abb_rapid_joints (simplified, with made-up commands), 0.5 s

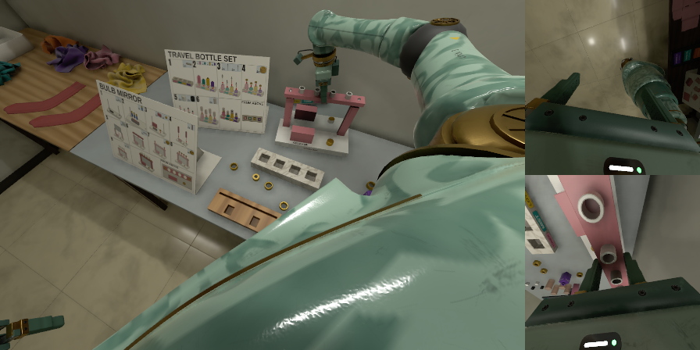R joints 79 60 -89 60 113 -107 -8, 453 -570 208, -20 -19 -96, 68 -73 1, 39. L joints -38 81 18 131 96 -91 66, 271 398 187, 0 -1 -100, 0 -100 1, 110. Torso joints 438. Base. Head -35 60. Camera 91 -39 658, 41 -29 -87, -57 -82 0
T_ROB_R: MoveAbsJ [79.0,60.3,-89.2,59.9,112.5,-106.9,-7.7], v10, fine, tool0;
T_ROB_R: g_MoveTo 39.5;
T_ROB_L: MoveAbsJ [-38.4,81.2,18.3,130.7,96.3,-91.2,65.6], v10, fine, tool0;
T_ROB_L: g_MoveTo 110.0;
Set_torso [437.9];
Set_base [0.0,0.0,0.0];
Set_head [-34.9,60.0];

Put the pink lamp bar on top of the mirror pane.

T_ROB_R: MoveAbsJ [77.4,59.6,-89.1,58.9,111.4,-104.9,-9.0], v30, fine, tool0;
T_ROB_R: g_MoveTo 29.6;
T_ROB_L: MoveAbsJ [-38.3,81.2,18.2,130.6,96.3,-91.2,65.6], v10, fine, tool0;
Set_base [-0.1,0.0,0.0];
